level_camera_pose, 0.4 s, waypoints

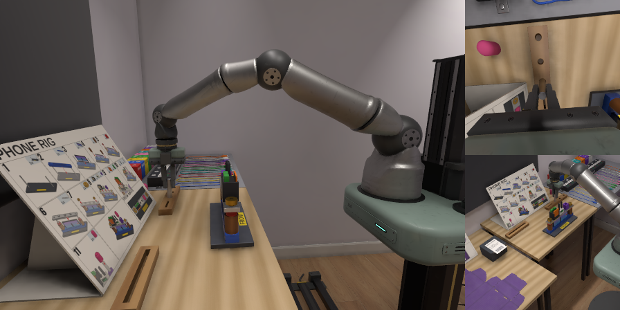R -212 263 816, 0 100 0, 100 0 9, 15. Base. Camera 1129, 0 20 98, 100 1 0
R447566454500600500600500509015 B500500500

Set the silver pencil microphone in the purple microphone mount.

R472539441500600500600500509000
